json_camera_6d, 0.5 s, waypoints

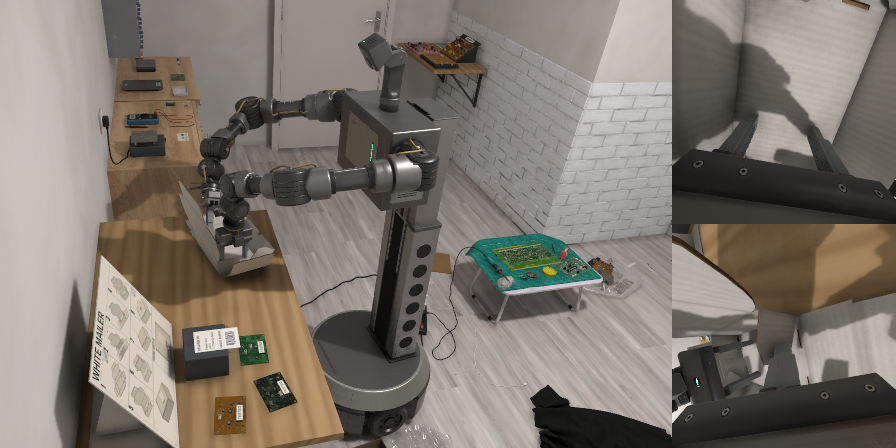R -437 14 1964, 1 98 -19, -45 17 88, 0. L -340 110 1885, -12 80 59, 85 -22 48, 70. Base. Camera 1139, 8 -84 -53
{"right": {"position": [-0.437, 0.014, 1.964], "rotation": [-0.895, -0.075, -0.441, -0.447, 0.175, 0.877], "gripper": 0.000}, "left": {"position": [-0.340, 0.110, 1.885], "rotation": [-0.513, -0.558, 0.652, 0.850, -0.222, 0.478], "gripper": 0.070}, "base": [0.000, 0.000, 0.000]}

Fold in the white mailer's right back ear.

{"right": {"position": [-0.445, 0.045, 1.926], "rotation": [-0.895, -0.072, -0.440, -0.446, 0.177, 0.878], "gripper": 0.003}, "left": {"position": [-0.341, 0.118, 1.890], "rotation": [-0.513, -0.561, 0.650, 0.850, -0.223, 0.477], "gripper": 0.070}, "base": [0.000, 0.000, 0.000]}
